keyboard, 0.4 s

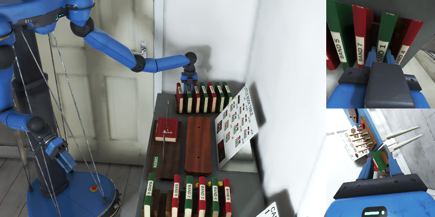R -361 990 1014, 65 58 -49, -46 82 34, 42. L 172 1096 1786, 0 100 1, -100 0 -7, 28. Base. Camera 1209, 1 57 82, 100 -2 0

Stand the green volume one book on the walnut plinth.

L> a3 r51 s1 l2 x28
